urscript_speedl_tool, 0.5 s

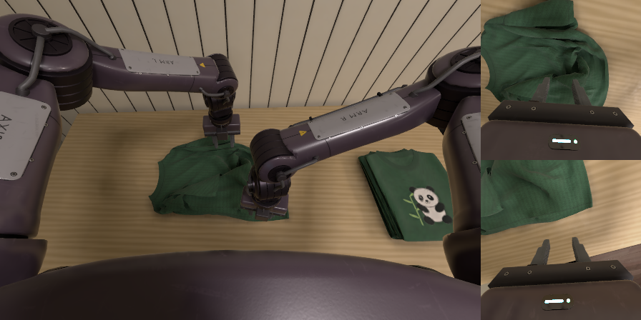R 59 577 177, 0 100 0, 98 0 -20, 44. L -57 569 419, 0 100 0, 100 0 7, 44. Base. Head 0 58. Camera 736, 0 85 53, 100 0 0

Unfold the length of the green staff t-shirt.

speedl(in_tool([0.034, 0.088, 0.034, 0.00, 0.00, -0.14]), a=5) # right
rq_move(152) # right
speedl(in_tool([-0.034, -0.087, 0.011, 0.00, 0.00, 0.04]), a=5) # left
rq_move(161) # left
set_base([0.000, 0.000, 0.000])
set_head([0.00, 0.00])
